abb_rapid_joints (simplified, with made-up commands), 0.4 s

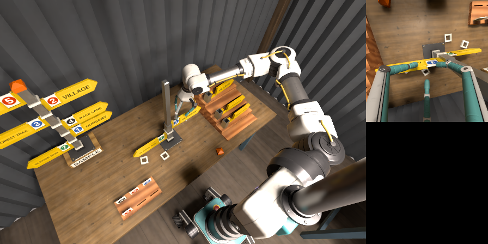R joints 97 39 -109 107 91 -64 12, 592 -101 215, 5 17 -98, 58 80 17, 57, tips 0 -35 200, 30 17 200, -30 17 200. Torso joints 355. Base. Camera 102 274 1104, 41 -34 -84, -60 -80 3
MoveAbsJ [97.3,39.4,-108.6,106.6,90.7,-64.0,11.7], v10, fine, tool0;
g_MoveTo 56.9;
Set_thumb [0.0,-35.1,199.8];
Set_index [30.2,17.3,199.9];
Set_middle [-29.9,17.3,199.5];
Set_torso [354.7];
Set_base [0.0,0.0,0.0];

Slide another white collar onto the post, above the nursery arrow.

MoveAbsJ [97.6,36.8,-109.3,89.5,96.8,-67.7,24.5], v300, fine, tool0;
g_MoveTo 58.5;
Set_thumb [0.0,-35.6,199.8];
Set_index [30.6,17.2,199.8];
Set_middle [-30.7,17.5,199.5];
Set_torso [353.7];
Set_base [0.0,-0.1,0.0];
